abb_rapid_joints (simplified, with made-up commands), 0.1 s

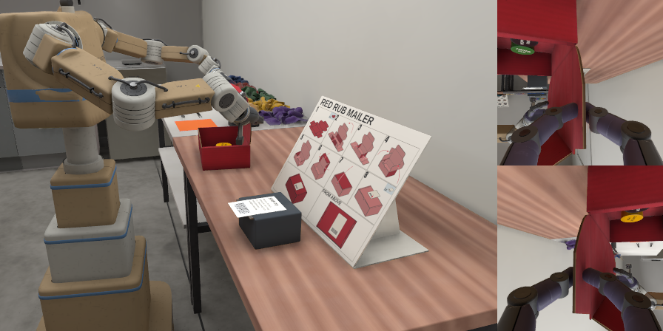R joints 60 43 -55 77 -49 21 -42, 540 -157 168, 34 85 -41, -93 37 0, 2, tips 0 -8 146, 0 10 147. L joints 64 46 -66 80 -39 23 -35, 536 157 169, 34 -85 -41, 93 37 0, 0, tips 0 5 145, 0 -7 146. Torso joints 540. Base. Camera 333 -1416 502, 15 92 -35, 99 -16 0
T_ROB_R: MoveAbsJ [59.8,42.6,-54.8,76.5,-48.7,21.0,-41.7], v10, fine, tool0;
T_ROB_R: g_MoveTo 1.8;
T_ROB_R: Set_thumb [0.0,-8.4,146.5];
T_ROB_R: Set_index [0.0,10.0,146.9];
T_ROB_L: MoveAbsJ [64.4,46.1,-66.0,80.2,-39.2,23.4,-35.2], v10, fine, tool0;
T_ROB_L: g_MoveTo 0.0;
T_ROB_L: Set_thumb [0.0,5.4,145.2];
T_ROB_L: Set_index [0.0,-7.4,145.9];
Set_torso [539.7];
Set_base [0.0,0.0,0.0];

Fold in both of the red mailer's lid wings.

T_ROB_R: MoveAbsJ [52.5,46.1,-49.8,90.0,-42.9,7.8,-33.0], v600, fine, tool0;
T_ROB_R: g_MoveTo 0.0;
T_ROB_R: Set_thumb [0.0,16.6,133.5];
T_ROB_R: Set_index [0.0,-19.0,129.9];
T_ROB_L: MoveAbsJ [58.8,49.6,-62.2,92.2,-34.4,9.6,-27.5], v500, fine, tool0;
T_ROB_L: g_MoveTo 0.2;
T_ROB_L: Set_thumb [0.0,-22.7,126.1];
T_ROB_L: Set_index [0.0,33.9,113.7];
Set_base [0.1,0.0,0.0];
